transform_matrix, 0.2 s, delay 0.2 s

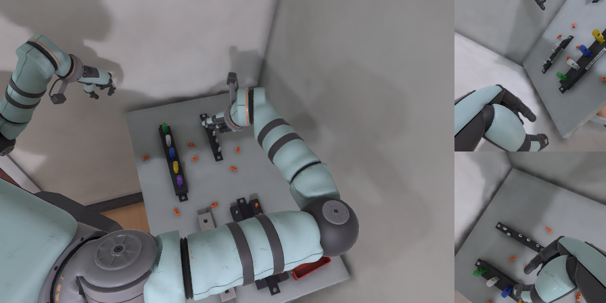R 496 -162 191, -17 82 -55, 48 -42 -77, 10, tips 13 23 105, 13 55 105, 5 37 62. L 458 139 185, 10 17 -98, -77 64 3, 12, tips 13 -22 104, 13 -57 106, 5 -36 63. Base. Camera 40 -359 865, 51 15 -85, 41 -91 9
right matrix: 0.861 0.480 -0.165 0.496 0.392 -0.422 0.818 -0.162 0.323 -0.769 -0.551 0.191; gripper: 0.010; thumb: 0.013 0.023 0.105; index: 0.013 0.055 0.105; middle: 0.005 0.037 0.062
left matrix: -0.630 -0.770 0.101 0.458 -0.752 0.637 0.167 0.139 -0.193 0.030 -0.981 0.185; gripper: 0.012; thumb: 0.013 -0.022 0.104; index: 0.013 -0.057 0.106; middle: 0.005 -0.036 0.063
base: 0.000 0.000 0.000

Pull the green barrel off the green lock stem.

right matrix: 0.956 0.287 -0.057 0.493 0.160 -0.352 0.922 -0.157 0.244 -0.891 -0.382 0.193; thumb: 0.013 0.023 0.104; index: 0.012 0.056 0.105
left matrix: -0.713 -0.691 0.116 0.460 -0.666 0.720 0.196 0.137 -0.219 0.063 -0.974 0.184; gripper: 0.013; thumb: 0.012 -0.022 0.104; index: 0.012 -0.057 0.106; middle: 0.006 -0.036 0.062
